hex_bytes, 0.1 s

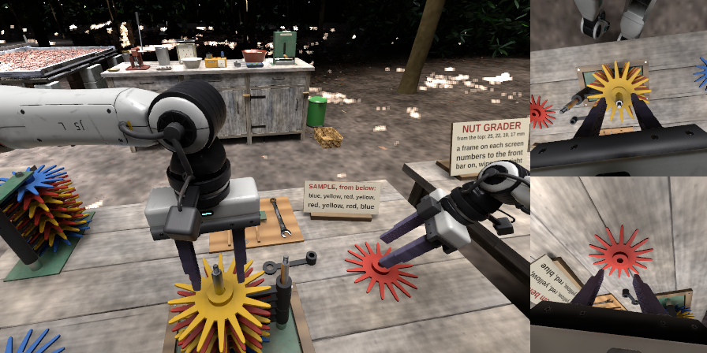R 285 458 384, -46 87 19, -39 -1 -92, 66. L -73 343 235, 0 100 0, -98 0 -20, 56. Base. Camera 530, 0 55 83, 100 0 0

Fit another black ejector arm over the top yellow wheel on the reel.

8008008008008008007C87587B37768047FF6D68FA800800800
